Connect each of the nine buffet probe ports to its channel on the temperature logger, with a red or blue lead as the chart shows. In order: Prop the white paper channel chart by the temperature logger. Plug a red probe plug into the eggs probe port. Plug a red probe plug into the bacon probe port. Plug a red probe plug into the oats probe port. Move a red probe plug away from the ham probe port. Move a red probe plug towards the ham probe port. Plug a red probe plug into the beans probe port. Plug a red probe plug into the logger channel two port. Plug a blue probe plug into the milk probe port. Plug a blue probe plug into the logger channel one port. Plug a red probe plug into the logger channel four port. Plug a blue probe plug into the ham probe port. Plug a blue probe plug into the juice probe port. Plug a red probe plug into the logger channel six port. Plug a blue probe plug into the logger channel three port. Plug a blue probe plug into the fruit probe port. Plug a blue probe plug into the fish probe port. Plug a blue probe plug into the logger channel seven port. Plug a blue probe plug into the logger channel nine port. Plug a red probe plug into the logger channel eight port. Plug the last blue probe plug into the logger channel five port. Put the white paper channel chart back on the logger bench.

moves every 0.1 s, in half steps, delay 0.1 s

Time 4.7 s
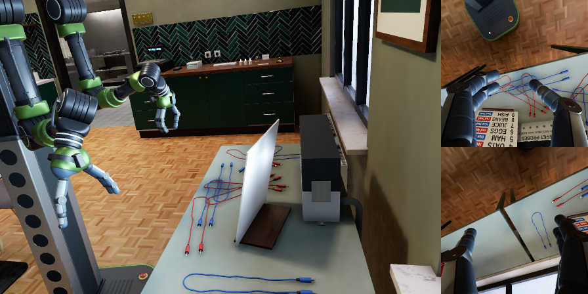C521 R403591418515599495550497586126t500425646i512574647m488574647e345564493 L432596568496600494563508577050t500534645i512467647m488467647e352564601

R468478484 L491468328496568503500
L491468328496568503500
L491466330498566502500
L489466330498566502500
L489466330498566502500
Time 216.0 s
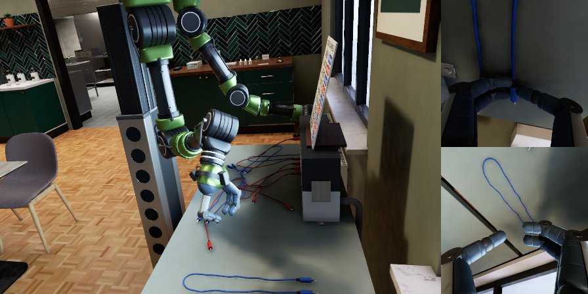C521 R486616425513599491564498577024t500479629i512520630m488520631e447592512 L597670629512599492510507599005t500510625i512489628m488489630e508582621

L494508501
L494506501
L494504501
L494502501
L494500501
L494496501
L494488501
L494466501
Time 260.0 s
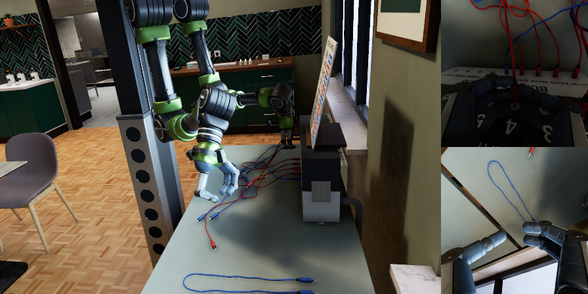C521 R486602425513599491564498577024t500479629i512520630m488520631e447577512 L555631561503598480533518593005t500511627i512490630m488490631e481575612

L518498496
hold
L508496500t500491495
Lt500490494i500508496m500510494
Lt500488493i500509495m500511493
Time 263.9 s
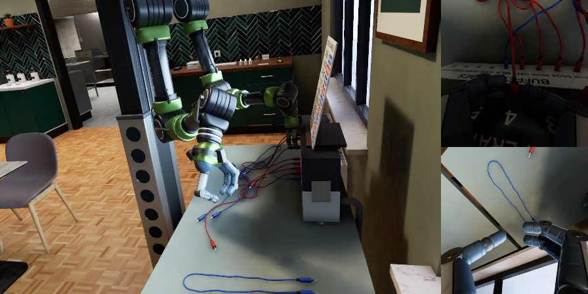C521 R486602425513599491564498577024t500479629i512520630m488520631e447577512 L559630560503598480533518593024t500521630i512480630m488480630e485574609

R557570498502482500500 L459442521500498500500
R575590496502476500500 L447444540500496500500
R587606496502472500500 L451454578502490500500
R593614496504472499500 L464464616503484497500
R596618498504470499500 L476470646505480497500
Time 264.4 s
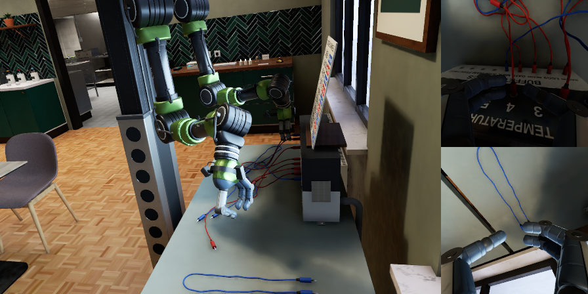C521 R498616424514599495555497584024t500479629i512520630m488520631e449577510 L553621565504598481531517594024t500521630i512480630m488480630e479576614

R600618497504470499500 L483472659505478497500
R599620495504470499500 L484474665505478497500
R597618496502470500500 L485474667505476497500
R589612495502472500500 L485474667507476496500
R577602498502476500500 L485474667507476496500
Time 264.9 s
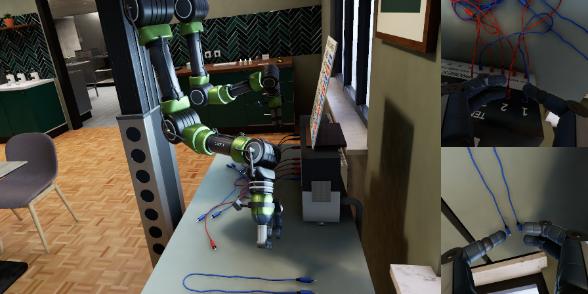C521 R518640423514599501536494593024t500479629i512520630m488520631e457575502 L549615596508598484517514597024t500521630i512480630m488480630e465577624

R553582499502482500500 L485474667507476496500
R531562500 L485474667507478496500
R510540500 L483474667508478498500
R502524502 L483474667508476498500
L483474667510476498500
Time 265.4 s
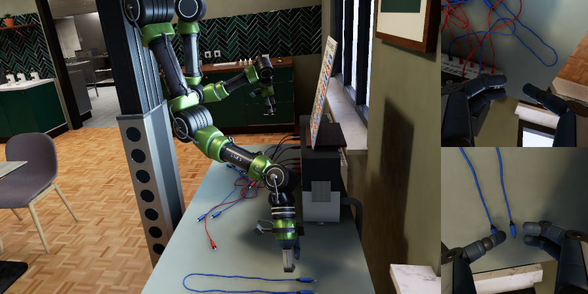C521 R528657423513599504525493597024t500479629i512520630m488520631e466572494 L546610632513599490500510599024t500521630i512480630m488480630e456576623

R500504500 L485474667510476498500
R500500500 L487474668510476498500
L487474668508476498500
L487474667508478498500
L485476661508478498500
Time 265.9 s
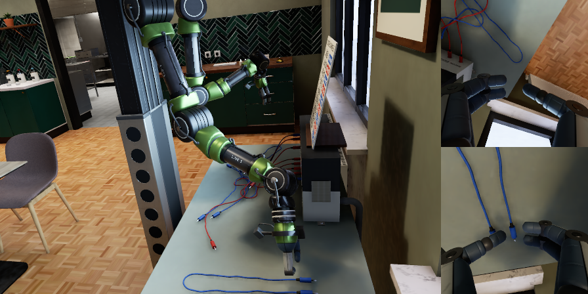C521 R528658423513599504525493597024t500479629i512520630m488520631e467572494 L544604666515599497484506598024t500521630i512480630m488480630e463577622

L486480636508482498500
L490484606506486501500
L494490567
hold
L499496513502498500500
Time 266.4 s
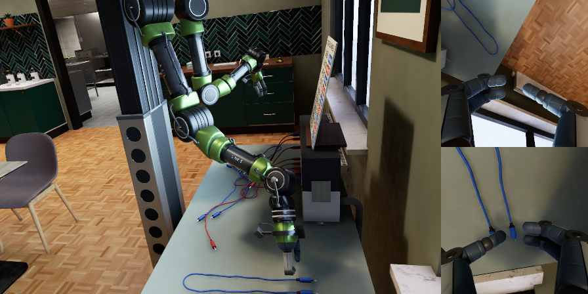C521 R528658423513599504525493597024t500479629i512520630m488520631e467572494 L542601688515599501474503596024t500521630i512480630m488480630e471577626

hold
hold
hold
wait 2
L498502498
R498498502
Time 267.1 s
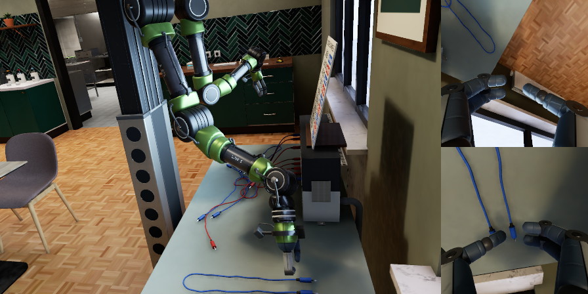C521 R528658423513599504525493597024t500479629i512520630m488520631e467572494 L542601689516599502473502596024t500521630i512480630m488480630e471577626

hold
hold
hold
R512518497500494500500
R525536495500490500500
R529546494500488500500
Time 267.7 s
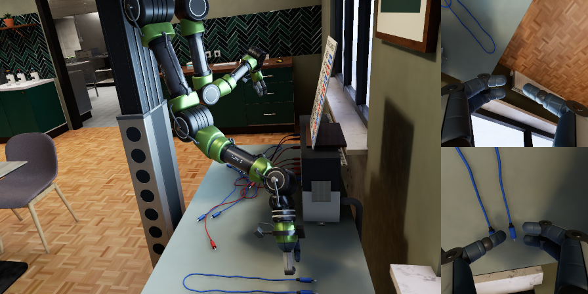C521 R529659423513599504524493597024t500479629i512520630m488520631e469571492 L542601689516599502473502596024t500521630i512480630m488480630e471577626

R523544495500490498500
R514536499
R506528501500496498500
R502524502
R498522502500498500500
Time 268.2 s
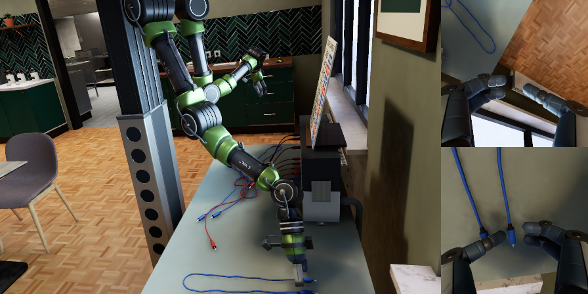C521 R533667422513599505519493598024t500479629i512520630m488520631e474568488 L542601689515599502473502596024t500521630i512480630m488480630e471577626

R498516502
hold
hold
Rt500498502 L500498500
hold
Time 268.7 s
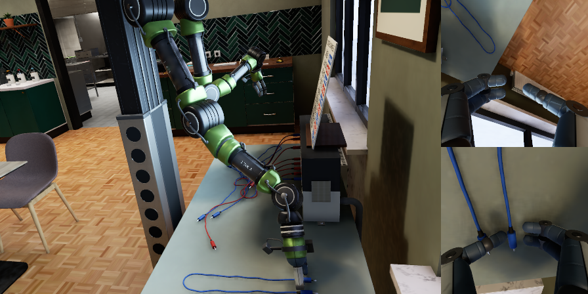C521 R533669422513599504518494598023t500480628i512520630m488520631e476567486 L542601689516599502473502596024t500521630i512480630m488480630e471577626

Rt500497503
R497508505
R498510502
Rt500496504
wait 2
Rt500495504
Rt500494505
hold
R497512505t500500503i500496500m500496500
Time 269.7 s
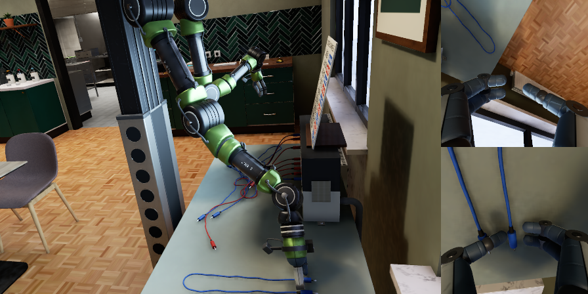C521 R534669422513599504518494598022t500481628i512520630m488520631e476566486 L542601689516599502473502596024t500521630i512480630m488480630e471577626

R497512505t500503502i500495500m500495500
Rt500504501i500495500m500495500
Rt500504501i500495500m500495500
Rt500503501i500495500m500495500
Rt500503502i500495500m500495500
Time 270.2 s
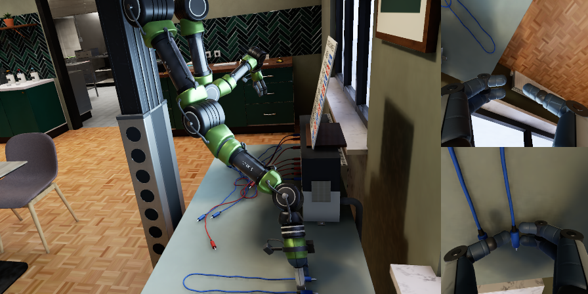C521 R534669421513599504518494598010t500486627i512514630m488514631e476566486 L542601689515599502473502596024t500521630i512480630m488480630e471577626

Rt500498502i500496501m500500499
Rt500498502i500501501m500499500
Rt500503498i500497498m500495497
Rt500509495i500494496m500491495
Rt500512493i500491495m500489494
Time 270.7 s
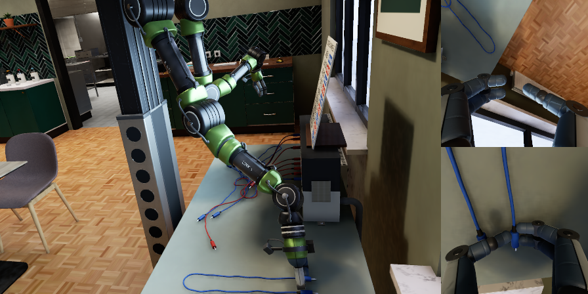C521 R534670422513599504518494598006t500488627i512511629m488512630e476566486 L542601689516599502473502596024t500521630i512480630m488480630e471577626

hold
hold
R495502503
R495496503
R495490503
R495482503
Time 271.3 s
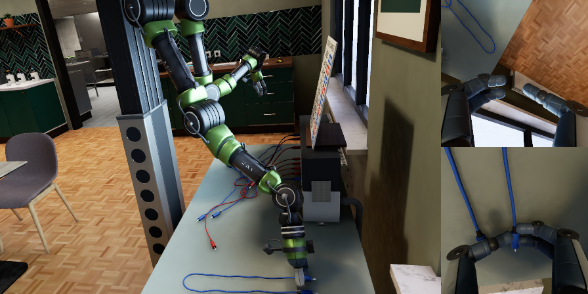C521 R534670422513599505518493598004t500490626i512510629m488512630e476566486 L542601689515599502473502596024t500521630i512480630m488480630e471577626

R496460501
R499438504
R500420527
R502410555
R501406590
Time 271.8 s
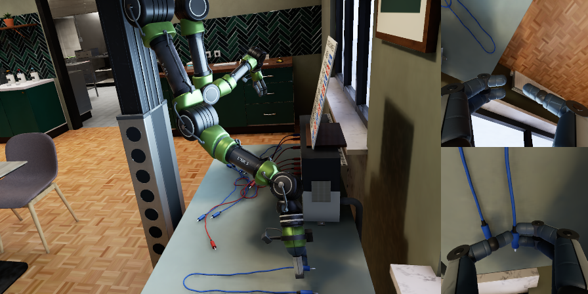C521 R534658425513599504518493598004t500490626i512510629m488512630e469571494 L542601689515599502473502596024t500521630i512480630m488480630e471577626

R502404616502498500500
R503408636
R503416649502496502500
R502428655
R504440661504496501500
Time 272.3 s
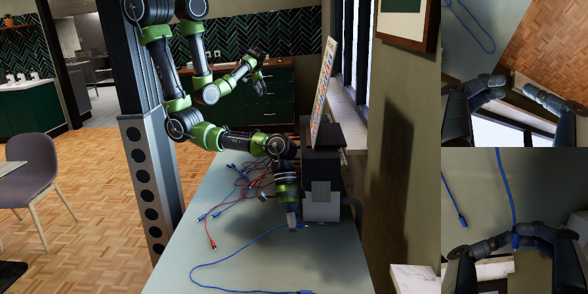C521 R535642448513599505517493598004t500490626i512510629m488512630e458576506 L542601689515599502473502596024t500521630i512480630m488480630e471577626

R503454665
R503468667
R502488669504498499500
R502504669504498499500
R501524667504496499500
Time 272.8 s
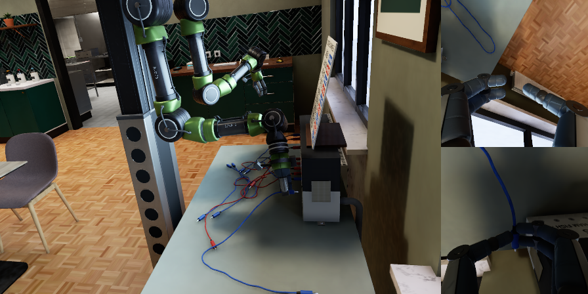C521 R536634481513599506515492599004t500490626i512510629m488512630e448577515 L542601689515599502473502596024t500521630i512480630m488480630e471577626

R503540665
R501558659
R502572653504498501500
R503578636
R505578618
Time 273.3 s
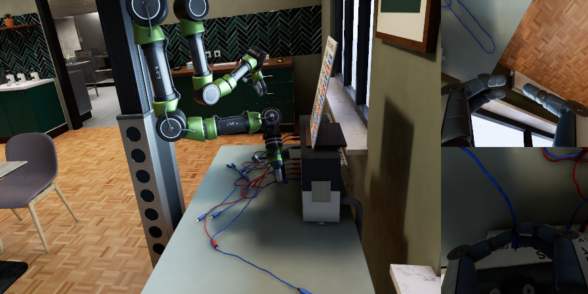C521 R537644513513599508513491599004t500490626i512510629m488512630e446577516 L542601689515599502473502596024t500521630i512480630m488480630e471577626

R515570581502498500500
R526560546
R534546515
R533536501
R525524495
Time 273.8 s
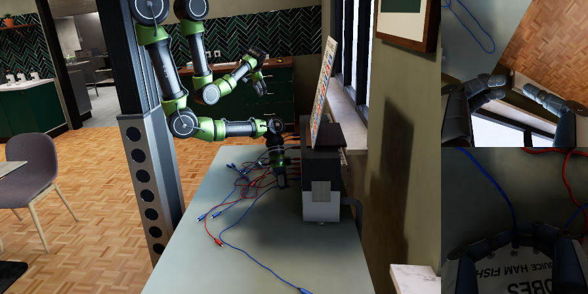C521 R541657526512599508512490599004t500490626i512510629m488512630e455576518 L542601689515599502473502596024t500521630i512480630m488480630e471577626

R515514495
R507506496
hold
hold
hold
hold
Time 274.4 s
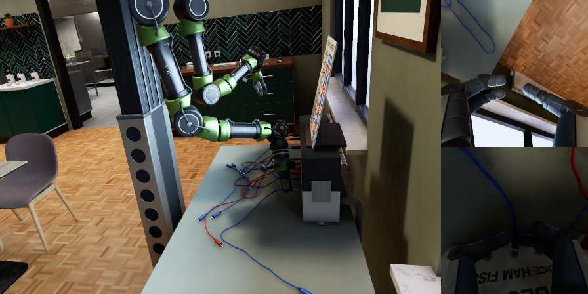C521 R544659525513599509512490599004t500490626i512510629m488512630e459576519 L542601689515599502473502596024t500521630i512480630m488480630e471577626

hold
hold
R498500498
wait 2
R509508494
R519512492500502500500
R525512491
R525508493
R523502493
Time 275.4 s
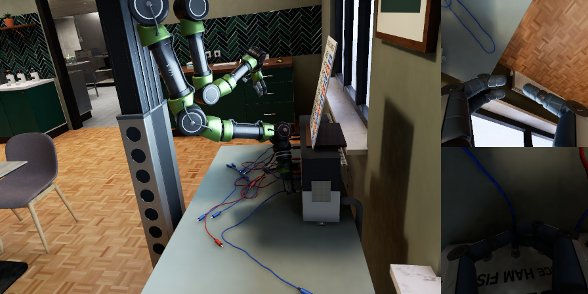C521 R547661524513599509513490599004t500490626i512510629m488512630e462575519 L542601689515599502473502596024t500521630i512480630m488480630e471577626

R523500495
R516498497
hold
hold
hold
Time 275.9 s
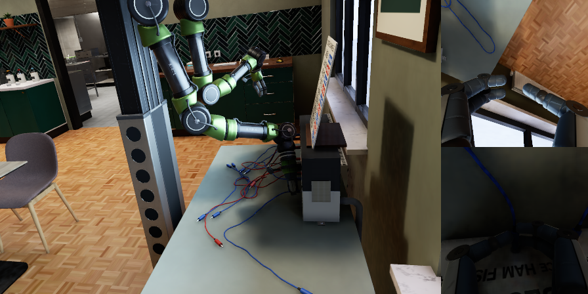C521 R550661524513599508513490599004t500490626i512510629m488512630e466574520 L542601689516599502473502596024t500521630i512480630m488480630e471577626

R512498497t500512493i500489494m500487493
R520496496t500513492m500486493
R528494496i500488493m500486492
R532492497
R530492498
R528492498
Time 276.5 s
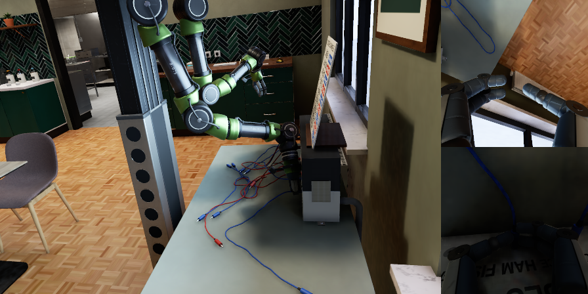C521 R552661523512599508513490599003t500490626i512510629m488512630e469573520 L541601689516599502473502596024t500521630i512480630m488480630e471577626

hold
R528496496
hold
R526498497
R518500498
R508502498
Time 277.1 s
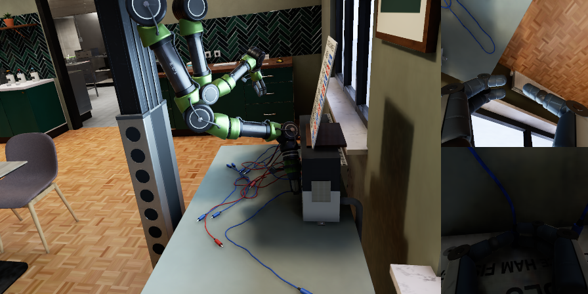C521 R552661523512599508513490599003t500491625i512511630m488511630e470573521 L541601689516599502473502596024t500521630i512480630m488480630e471577626

R500504498
R494506499
R494506499
R494504499
hold
